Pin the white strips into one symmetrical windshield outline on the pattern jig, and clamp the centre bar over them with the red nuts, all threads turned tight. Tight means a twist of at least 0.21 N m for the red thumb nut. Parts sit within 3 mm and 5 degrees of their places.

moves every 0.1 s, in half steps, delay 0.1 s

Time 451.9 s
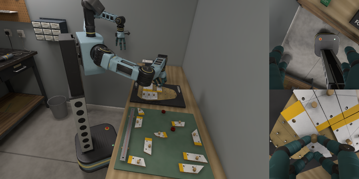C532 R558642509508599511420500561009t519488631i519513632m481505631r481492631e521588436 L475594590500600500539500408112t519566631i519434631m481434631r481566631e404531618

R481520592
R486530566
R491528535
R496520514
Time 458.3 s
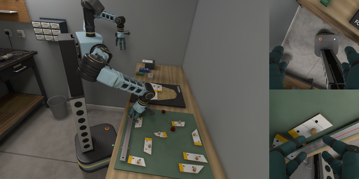C532 R510652418479596517436500423031t519477631i519524631m481523631r481477631e458560389 L475594590500600500539500408112t519566631i519434631m481434631r481566631e404530618

hold
hold
hold
R497512501t500506500i500494500m500495500r500505500e501510498
R496524500
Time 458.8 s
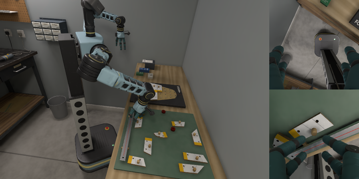C532 R510652418479596517436500423029t519478631i519523631m481523631r481477631e459560389 L475594590500600500539500408112t519566631i519434631m481434631r481566631e404530618

R496530500t500506500i500494500m500495500r500505500
R498526499t500506500i500494500m500495500r500505500
R498518499t500506500i500494500m500495500r500505500
R497512501t500506500i500494500m500495500r500505500
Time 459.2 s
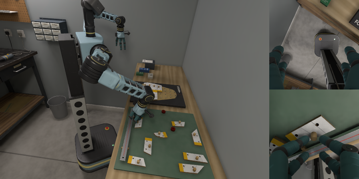C532 R510657418479596518436500423014t519486631i519515631m481517631r481483631e461562389 L475594590500600500539500408112t519566631i519434631m481434631r481566631e404531618

Rt500506500i500494500m500495500r500505500
Rt500501500i500499500m500495500r500505500
Rm500495500r500505500
Rt500500499m500495500r500505500
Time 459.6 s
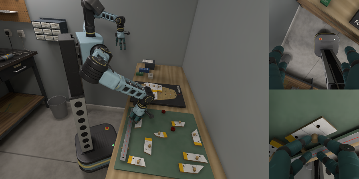C532 R510658418479596517436500423010t519488632i519514632m481511631r481489631e461562389 L475594590500600500539500408112t519566631i519434631m481434631r481566631e404531618

Ri500499499m500495500r500505500
Rm500495500r500505500
Rt500503499i500495498m500498499r500502499
Rt500505499i500493498m500496498r500503498
hold
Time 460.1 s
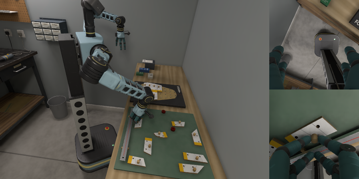C532 R510658418479596517436500423009t519488631i519513631m481507631r481493631e461562389 L475594590500600500539500408112t519566631i519434631m481434631r481566631e404531618

Ri500493498r500504498
Rt500504498
hold
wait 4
R498494499
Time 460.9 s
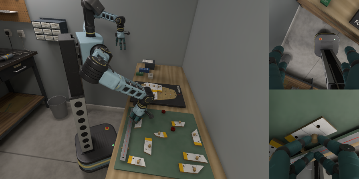C532 R510658418479596517436500423009t519488631i519513632m481506631r481493630e461562389 L475594590500600500539500408112t519566631i519434631m481434631r481566631e404531618

R498488499
R497476501
R499466502
R499452502
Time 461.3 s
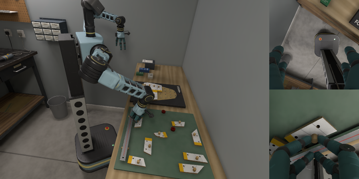C532 R510655418479596517436500423009t519488631i519513632m481506631r481493630e460562389 L475594590500600500539500408112t519566631i519434631m481434631r481566631e404531618

R497446501
R497452501
R499464502
R508464512
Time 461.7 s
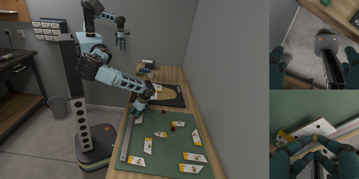C532 R510647418479596517436500423009t519488631i519513632m481506631r481493630e456559390 L475594590500600500539500408112t519566631i519434631m481434631r481566631e404531618

R519460526
R535468549
R550482568500498500500e561530496
R569494592e590548499
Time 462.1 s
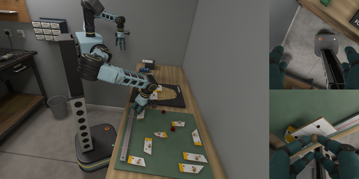C532 R515641425479596517437500423009t519488631i519513632m481506631r481493630e460561389 L475594590500600500539500408112t519566631i519434631m481434631r481566631e404531618

R581498608500498500500
R588498618
R590500621
R590498623501498498500
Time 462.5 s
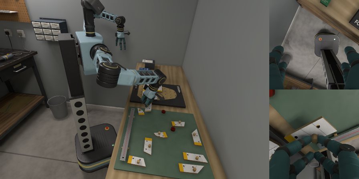C532 R528641441478596517437499422009t519488631i519513632m481506631r481493630e475568391 L475594590500600500539500408112t519566631i519434631m481434631r481566631e404530618

R590498623
R590498623
R590498623501498498500
R590500623
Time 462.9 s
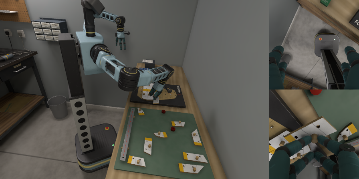C532 R543641462477596516438499421009t519488631i519513632m481506631r481493630e496578400 L475594590500600500539500408112t519566631i519434631m481434631r481566631e404530618

R588500622
R579506612
R569512596
R553522572
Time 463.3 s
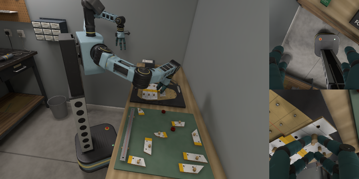C532 R560642484476596516439499421009t519488631i519513632m481506631r481493630e516586423 L475594590500600500539500408112t519566631i519434631m481434631r481566631e404530618

R537530549
R521528527
R509520510
hold
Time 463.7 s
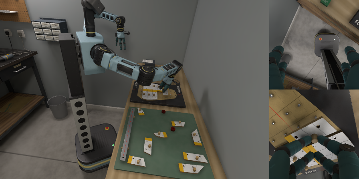C532 R565646491477596516439499421009t519488631i519513632m481506631r481493630e519588431 L475594590500600500539500408112t519566631i519434631m481434631r481566631e404530618

hold
hold
hold
hold
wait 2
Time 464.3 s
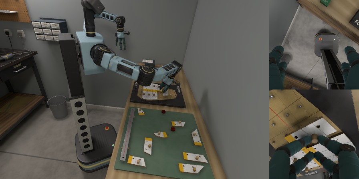C532 R565647491478596517439500421009t519488631i519513632m481506631r481493630e519588431 L475594590500600500539500408112t519566631i519434631m481434631r481566631e404530618

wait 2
R498510499497496501500
R498520499497494501500
R500526500497494501500
R500522500
R498518499
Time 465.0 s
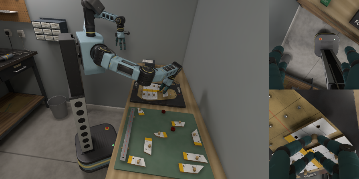C532 R565650491477596515441498419009t519488631i519513632m481506631r481493630e520589433 L475594590500600500539500408112t519566631i519434631m481434631r481566631e404530618

R498514499
R496512498
R498510499
R498510499
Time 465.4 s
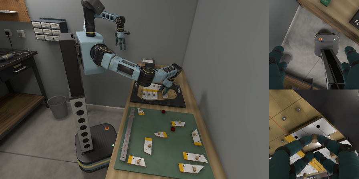C532 R565653491477596515441498419009t519488631i519513632m481506631r481493630e520590433 L475594590500600500539500408112t519566631i519434631m481434631r481566631e404530618

R498510499
hold
hold
R498500499
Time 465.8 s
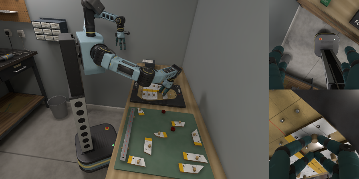C532 R565655491477596514441498419009t519488631i519513632m481506631r481493630e520591433 L475594590500600500539500408112t519566631i519434631m481434631r481566631e404530618

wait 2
Rt500502499i500496498m500498499r500502499
R498496499t500499500i500499500m500501500r500501500
R498490499t500498500i500502500m500502500r500498500
R498478499t500496500i500504500m500504500r500495500
R498462499t500490500i500511500m500513500r500487500
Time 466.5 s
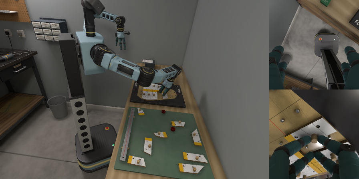C532 R565653490477596515441498419013t519486631i519515632m481508631r481492631e520590433 L475594590500600500539500408112t519566631i519434631m481434631r481566631e404530618

R496450498t500489500i500511499m500515500r500485500
R496454498t500493500i500507499
R497464497r500493500
R492466483500494500500
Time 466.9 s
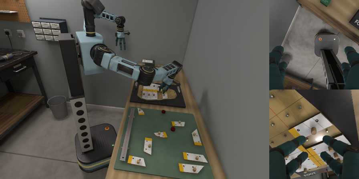C532 R565647490477596515441498419032t519476631i519524631m481522631r481478631e520588432 L475594590500600500539500408112t519566631i519434631m481434631r481566631e404530618

R486464467500490500500i500499500
R475472438498482499500
R465484412498474499500
R454494381499464497500
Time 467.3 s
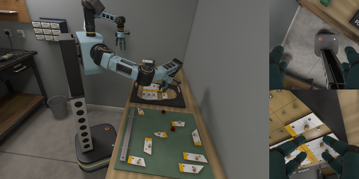C532 R563642484477596513447498415031t519476631i519524631m481523631r481477631e518586427 L475594590500600500539500408112t519566631i519434631m481434631r481566631e404530618

R447498358499458497500
R444500346498454495500
R441500342497452497500
R441500342497452497500
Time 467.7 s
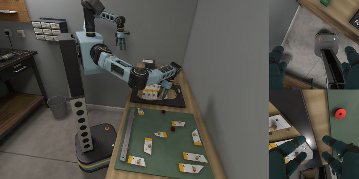C532 R553642457478597506472499404031t519476631i519523631m481523631r481477631e505581407 L475594590500600500539500408112t519566631i519434631m481434631r481566631e404530618

R441500342499452497500
R442500341499452497500
R442500341500452496500e403456443
R444500341500452496500e402458454
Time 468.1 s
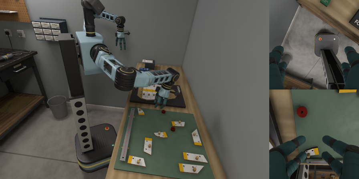C532 R544642430480598500500499400031t519476631i519523631m481523631r481477631e488574395 L475594590500600500539500408112t519566631i519434631m481434631r481566631e404530618

R444500341500452496500e404464464
R444498341500452496500
R444498341502452496500
R445498344502452496500
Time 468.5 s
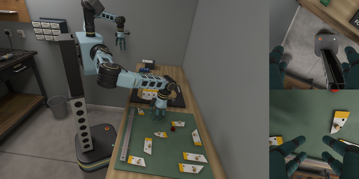C532 R535642403484599495527500404031t519476631i519523631m481523631r481477631e472567390 L475594590500600500539500408112t519566631i519434631m481434631r481566631e404531618

R446502347502454496500
R452522358500458496500
R457542376499462497500
R467554407499470497500e490508498
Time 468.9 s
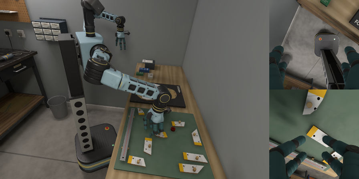C532 R528644381487599493548501413031t519476631i519523631m481523631r481477631e464564389 L475594590500600500539500408112t519566631i519434631m481434631r481566631e404530618

R477552433499478497500
R486534463
hold
hold
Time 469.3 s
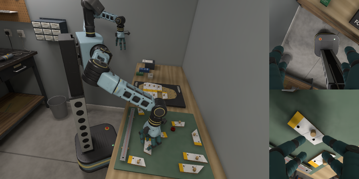C532 R524652369489599492559500419031t519476631i519523631m481523631r481477631e463565389 L475594590500600500539500408112t519566631i519434631m481434631r481566631e404530618

R497498501
R497498501500500500500
hold
hold
hold
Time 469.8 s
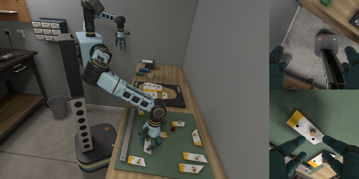C532 R524652369489599492559500419031t519476631i519523631m481523631r481477631e463565389 L475594590500600500539500408112t519566631i519434631m481434631r481566631e404530618

hold
R499498502
R498498504
R498498504
R498498504
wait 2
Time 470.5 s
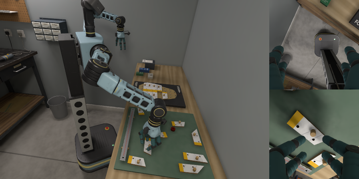C532 R524652369489599492559500419031t519476631i519523631m481523631r481477631e463565389 L475594590500600500539500408112t519566631i519434631m481434631r481566631e404530618

R497512503t500505500i500496500m500495500r500504500
R494524504
R495530502t500505500i500496500r500504500
R497526503t500505500i500496500m500496500r500504500
R497518501t500505500i500496500m500496500r500504500
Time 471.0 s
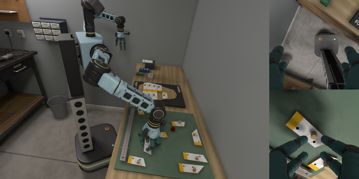C532 R524656370489599492559500419022t519482631i519520631m481519631r481480631e464566389 L475594590500600500539500408112t519566631i519434631m481434631r481566631e404530618

R497510501t500505500i500496500m500496500r500504500
R497504501t500505500i500496500m500496500r500504500
Rt500505500i500496500m500496500r500504500
Rt500505500i500496500m500496500r500504500
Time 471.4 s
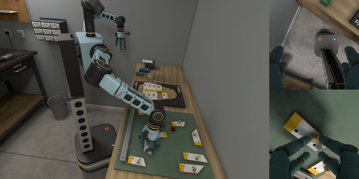C532 R524658370489599492559500419013t519487631i519516631m481515631r481484631e465566389 L475594590500600500539500408112t519566631i519434631m481434631r481566631e404530618

Rt500500499i500501500m500496500r500504500
Rt500499499m500496500r500504500
Rm500496500r500504500
Rm500496500r500501500
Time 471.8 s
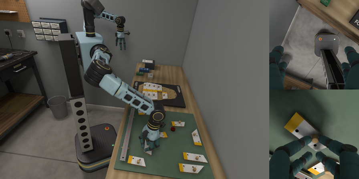C532 R524658370489599492559500419012t519488631i519516631m481509631r481490631e465566389 L475594590500600500539500408112t519566631i519434631m481434631r481566631e404530618

Rt500499500m500496500r500498500
Rr500499500
Rt500503499i500495498m500496498r500505498
Rt500503499
Rt500504500i500496500m500498500r500504500
Rt500498501i500502501m500499501
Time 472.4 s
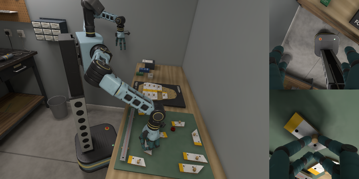C532 R524658370489599492559500419010t519488630i519515630m481505630r481491630e465566389 L475594590500600500539500408112t519566631i519434631m481434631r481566631e404530618

Rr500503501
Rr500504500
Rt500504499i500495499m500496498r500504499
R497494501i500494498m500495497r500504497
R497488501t500505500i500495500m500498500r500503500
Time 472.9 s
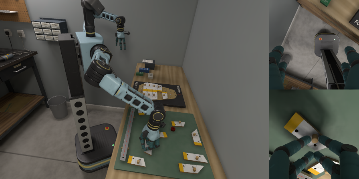C532 R524658370489599492559500419012t519487631i519516631m481506632r481493632e465566389 L475594590500600500539500408112t519566631i519434631m481434631r481566631e404530618

R497476501t500502499i500497499m500496498r500505498
R497464501t500503499i500495499m500494498r500507498
R496452500t500504498i500493497m500492497r500508497
R497444501
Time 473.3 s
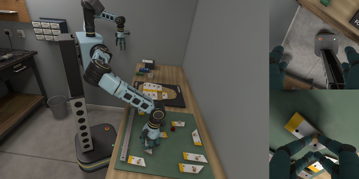C532 R524654370489599492559500419009t519489631i519515631m481506631r481493631e463564389 L475594590500600500539500408112t519566631i519434631m481434631r481566631e404530618

R497452501i500494498
R498462504500502500500
R502464516500510500500e489500500
R506460536500520500500
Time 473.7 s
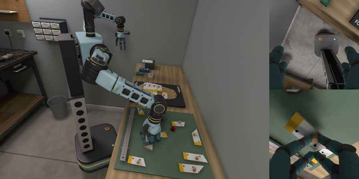C532 R524647370489599492559500419009t519489631i519514631m481505632r481493632e461563389 L475594590500600500539500408112t519566631i519434631m481434631r481566631e404530618

R514468567500538500500
R522480597500554500500
R531492628502572501500
R537498648502584501500
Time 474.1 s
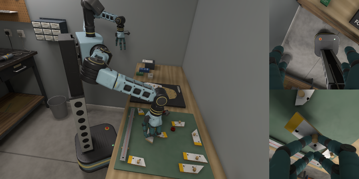C532 R527642382487599494538499408009t519489631i519514631m481505632r481493632e462563389 L475594590500600500539500408112t519566631i519434631m481434631r481566631e404531618

R544500662502592501500
R545500669500596500500
R547498670500596500500
R547498670500596500500
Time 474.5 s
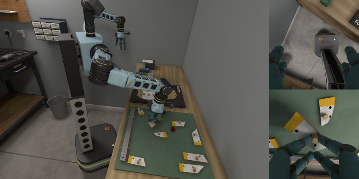C532 R534642409486599501486499401009t519489631i519514631m481505632r481493632e473566390 L475594590500600500539500408112t519566631i519434631m481434631r481566631e404531618

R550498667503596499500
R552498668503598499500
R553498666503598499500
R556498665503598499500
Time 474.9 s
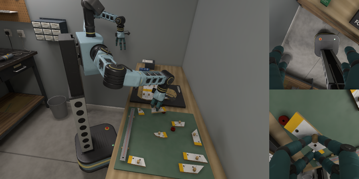C532 R542642434488599507441499420009t519489631i519514631m481505632r481493632e483571393 L475594590500600500539500408112t519566631i519434631m481434631r481566631e404531618

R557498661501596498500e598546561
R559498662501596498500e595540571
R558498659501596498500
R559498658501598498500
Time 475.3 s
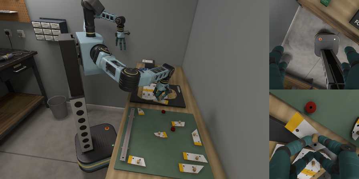C532 R553642465495599513404499471009t519489631i519514631m481505632r481493632e504581406 L475594590500600500539500408112t519566631i519434631m481434631r481566631e404531618

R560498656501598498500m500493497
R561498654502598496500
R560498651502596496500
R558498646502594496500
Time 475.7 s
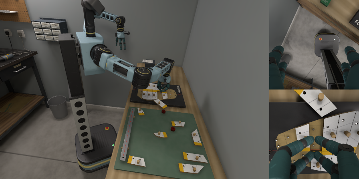C532 R564642491502599513404499527000t519493630i519509630m481505632r481493632e517586426 L475594590500600500539500408112t519566631i519434631m481434631r481566631e404531618

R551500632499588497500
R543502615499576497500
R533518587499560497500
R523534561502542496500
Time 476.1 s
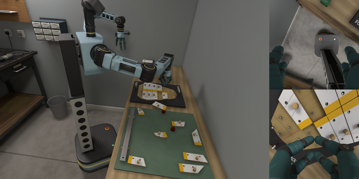C532 R573642513508599510428499569000t519493630i519509629m481505632r481493632e524588447 L475594590500600500539500408112t519566631i519434631m481434631r481566631e404531618

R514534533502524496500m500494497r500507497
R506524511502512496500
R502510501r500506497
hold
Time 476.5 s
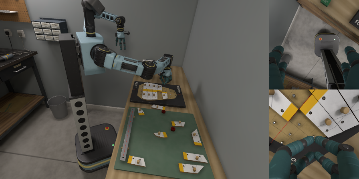C532 R575647520511599509439499579000t519493630i519509629m481506632r481493632e524589452 L475594590500600500539500408112t519566631i519434631m481434631r481566631e404531618

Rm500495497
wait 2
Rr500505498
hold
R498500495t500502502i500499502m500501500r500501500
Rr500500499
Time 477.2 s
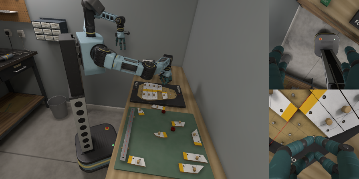C532 R575647519511599509439500579000t519493630i519509630m481506631r481493631e524589452 L475594590500600500539500408112t519566631i519434631m481434631r481566631e404531618

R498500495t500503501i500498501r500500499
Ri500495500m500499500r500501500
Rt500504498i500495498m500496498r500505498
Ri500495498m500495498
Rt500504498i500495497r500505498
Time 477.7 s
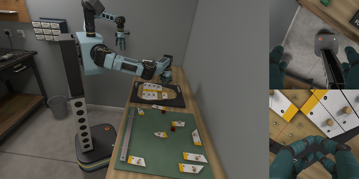C532 R575648519511599509439500579000t519495631i519508631m481507631r481494631e524590452 L475594590500600500539500408112t519566631i519434631m481434631r481566631e404531618

Rm500495498
Rt500501499i500497498m500497498r500502498
R498496499t500493500i500505500m500506500r500494500
R498494499t500485500i500513500m500515500r500484500
R498488499t500485500i500516500m500518500r500482500
R495478491501496498500t500487500r500486500
R489466480501486498500i500507500m500507500r500493500
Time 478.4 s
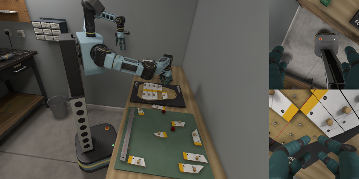C532 R575647519511599509439500579022t519481631i519520631m481520631r481480631e524589451 L475594590500600500539500408112t519566631i519434631m481434631r481566631e404531618

R479466458504472495500
R468476433507454494500
R457488409510438493500m500499500r500500501
R448494385512422492500
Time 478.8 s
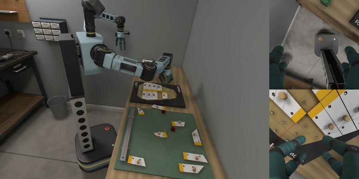C532 R572642512512598514426500567031t519476631i519524631m481524631r481476631e522588437 L475594590500600500539500408112t519566631i519434631m481434631r481566631e404531618

R440496370516412494500r500501500
R437498362518406495500
R436498360519406497500
R436498358518406499500
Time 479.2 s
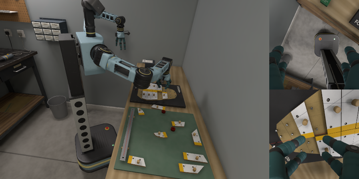C532 R562641491506596527403500523032t519476631i519524631m481523631r481477631e509585413 L475594590500600500539500408112t519566631i519434631m481434631r481566631e404531618

R440514364517410501500
R448542376516418503500
R458562398514432504500
R469566423509450504500
